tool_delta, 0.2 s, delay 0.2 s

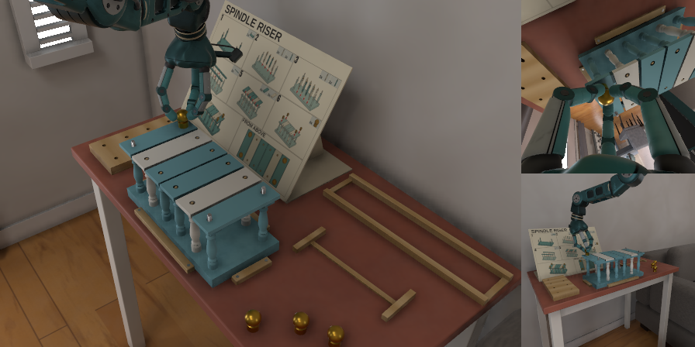R -137 598 949, -9 93 -37, -19 -38 -91, 18, tips 0 -15 150, 9 5 148, -24 14 154. Base. Camera 763, 1 62 78, 100 -1 0

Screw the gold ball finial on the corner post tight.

R497499500500500501505t500497500i502501500m497502500 B500500500
